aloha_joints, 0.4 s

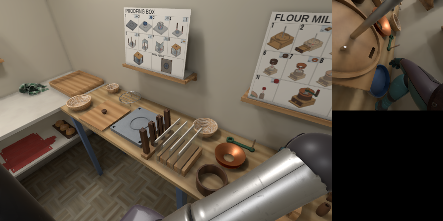R joints 38 59 11 64 -141 -57 44, 657 -226 49, 36 -11 -93, 27 96 -1, 96, tips 15 -18 119, 21 113 119, 4 113 121, -13 114 118, -28 111 98. Torso joints 673. Base. Camera -14 -106 702, 62 51 -59, 60 -80 -6
[0.666, 1.023, 0.200, 1.114, -2.466, -0.990, 0.767, 1.00, 0.015, -0.018, 0.119, 0.021, 0.113, 0.119, 0.004, 0.113, 0.121, -0.013, 0.114, 0.118, -0.028, 0.111, 0.098, 0.673, 0.000, 0.000, 0.000]

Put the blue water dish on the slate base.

[0.665, 1.072, 0.203, 1.113, -2.446, -0.957, 0.727, 1.00, 0.015, -0.020, 0.119, 0.021, 0.113, 0.120, 0.004, 0.114, 0.121, -0.013, 0.114, 0.118, -0.029, 0.111, 0.098, 0.673, 0.000, 0.000, 0.000]
